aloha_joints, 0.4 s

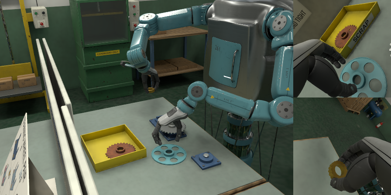R joints 88 29 -106 88 104 -103 -149, 393 -209 129, -1 0 -100, -88 -48 1, 35, tips 13 22 124, 21 73 125, 4 71 125. L joints 26 29 -37 108 19 -73 28, 478 154 67, -1 0 -100, -97 26 1, 53, tips 15 -13 124, 21 -81 125, 4 -80 125. Torso joints 358. Base. Camera 880 951 624, -34 -85 -39, -92 39 -3
[0.451, 0.499, -0.652, 1.892, 0.337, -1.278, 0.492, 0.55, 0.015, -0.013, 0.124, 0.021, -0.081, 0.125, 0.004, -0.080, 0.125, 1.542, 0.499, -1.846, 1.534, 1.816, -1.797, -2.593, 0.37, 0.013, 0.022, 0.124, 0.021, 0.073, 0.125, 0.004, 0.071, 0.125, 0.358, 0.000, 0.000, 0.000]

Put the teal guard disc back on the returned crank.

[0.446, 0.498, -0.654, 1.886, 0.330, -1.266, 0.492, 0.55, 0.015, -0.013, 0.124, 0.021, -0.080, 0.125, 0.004, -0.080, 0.125, 1.542, 0.499, -1.846, 1.534, 1.816, -1.797, -2.593, 0.21, 0.016, 0.042, 0.119, 0.020, 0.059, 0.122, 0.004, 0.066, 0.123, 0.358, 0.000, 0.000, 0.000]
